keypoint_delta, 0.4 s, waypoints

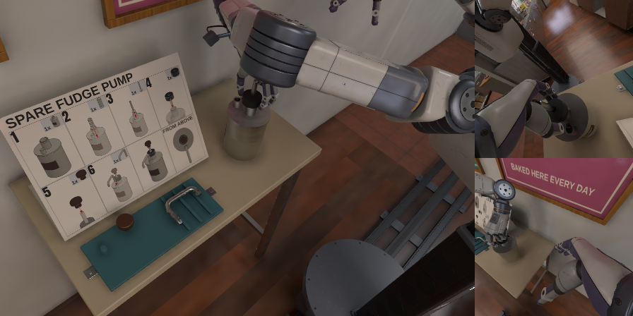R 368 441 902, -19 88 -42, -83 8 55, 96, tips 15 -12 123, 21 106 124, 4 106 125, -13 107 122, -28 104 102. L 120 601 714, 0 100 0, -82 0 57, 52, tips 15 -13 124, 24 -80 125, 6 -80 125, -10 -40 64, -22 -40 56. Base. Camera 796, 10 76 64, 99 -13 0

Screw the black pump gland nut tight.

R500500499 L500500501494499442508499557t500499500i500500500m500500500r500500502l500500502 B500500500
